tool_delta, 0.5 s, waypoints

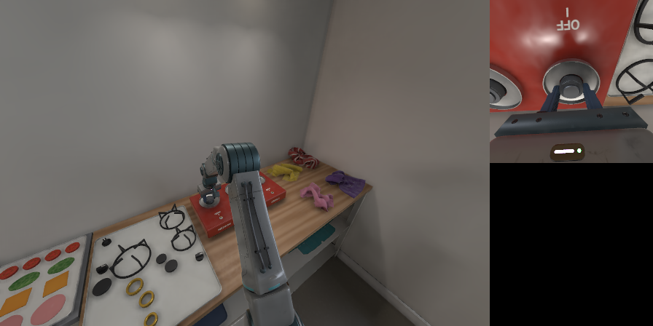R -193 619 665, -16 96 21, -81 0 -59, 44. Base. Camera 710, 0 51 86, 100 0 0

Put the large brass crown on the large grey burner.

R498502488501500499513 B500500500
